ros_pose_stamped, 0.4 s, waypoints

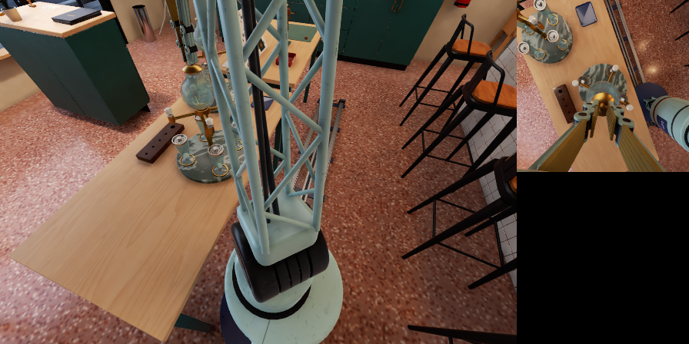R 460 -410 448, 0 0 -100, -89 46 0, 18. Base. Camera 9 140 727, 24 -58 -78, -93 -38 0
pose: {position: {x: 0.4596, y: -0.4099, z: 0.4476}, orientation: {x: -0.520, y: 0.854, z: 0.000, w: 0.001}}
gripper: {position: 0.0184}
base: {forward: 0.0000, left: 0.0000, turn_left: 0.000}

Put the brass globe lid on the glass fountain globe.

pose: {position: {x: 0.4596, y: -0.4098, z: 0.4468}, orientation: {x: -0.520, y: 0.854, z: 0.000, w: -0.003}}
gripper: {position: 0.0317}
base: {forward: -0.0003, left: 0.0001, turn_left: -0.001}
